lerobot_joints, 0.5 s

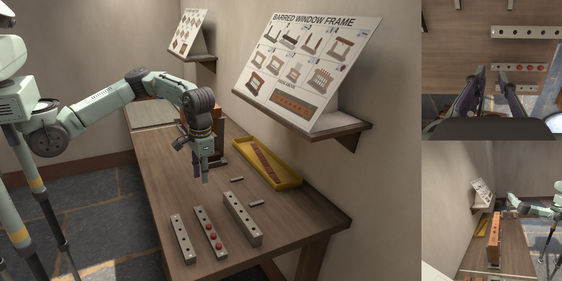R joints -21 108 85 99 -107 -92 -79, 667 -254 146, 3 1 -100, 1 -100 -1, 26. Torso joints 609. Base. Camera 444 -871 622, 33 81 -48, 93 -38 0
{"j1.pos": -21.1, "j2.pos": 108.4, "j3.pos": 84.5, "j4.pos": 98.5, "j5.pos": -107.4, "j6.pos": -92.5, "j7.pos": -79.0, "grip.pos": 22, "t1.pos": 609.3, "forward.pos": 0.0, "left.pos": 0.0, "turn_left.pos": 0.0}

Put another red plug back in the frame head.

{"j1.pos": -6.9, "j2.pos": 103.0, "j3.pos": 92.1, "j4.pos": 92.1, "j5.pos": -102.6, "j6.pos": -87.2, "j7.pos": -85.1, "grip.pos": 22, "t1.pos": 609.2, "forward.pos": 0.0, "left.pos": 0.0, "turn_left.pos": 0.0}
